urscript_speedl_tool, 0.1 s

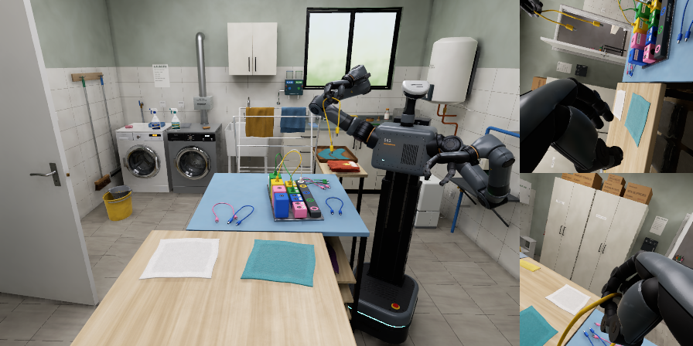R 316 165 1383, -30 86 -42, -91 -39 -15, 0, tips 15 41 106, 24 46 107, 6 45 64, -14 42 56. L 670 416 1081, -52 75 -41, 80 26 -54, 36, tips 17 -20 123, 26 -73 125, 6 -73 124, -15 -73 121. Base. Camera 736, 0 34 94, 100 0 0

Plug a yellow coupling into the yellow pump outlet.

speedl(in_tool([0.110, -0.055, 0.012, 0.09, 0.02, -0.29]), a=5) # right
rq_move(255) # right
set_thumb([0.000, 0.000, 0.000]) # right
set_index([0.000, 0.000, 0.000]) # right
set_middle([0.000, 0.000, 0.000]) # right
set_ring([0.000, 0.000, 0.000]) # right
speedl(in_tool([0.000, 0.000, 0.000, 0.00, 0.00, 0.00]), a=5) # left
rq_move(159) # left
set_thumb([0.000, 0.000, 0.000]) # left
set_index([0.000, 0.000, 0.000]) # left
set_middle([0.000, 0.000, 0.000]) # left
set_ring([0.000, 0.000, 0.000]) # left
set_base([0.000, 0.000, 0.00])
